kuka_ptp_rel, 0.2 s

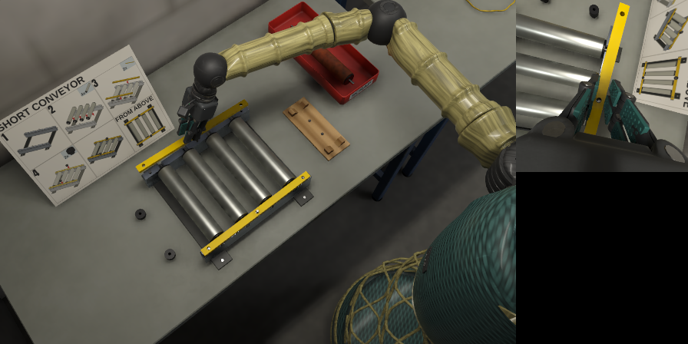R joints 85 45 97 90 92 69 -12, 880 -165 143, 23 35 -91, 83 -55 -1, 20. Torso joints 632. Base. Camera 457 398 1371, 15 -38 -91, -94 -35 -1

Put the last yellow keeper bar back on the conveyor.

PTP_REL {A1 -1.03, A2 0.95, A3 -0.06, A4 0.14, A5 0.41, A6 -1.39, A7 -3.41}
GRIP(0.0)
